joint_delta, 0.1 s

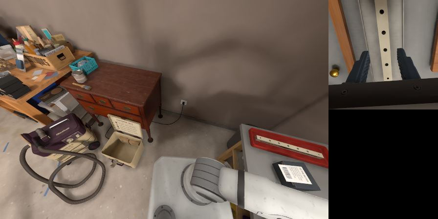R joints 110 56 50 0 74 -7, -189 -673 152, 0 0 -100, -97 24 0, 44. Torso joints 482. Base. Camera -2 156 706, 62 5 -79, 8 -100 0

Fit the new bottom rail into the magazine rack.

R500503510500487500500 B500500500
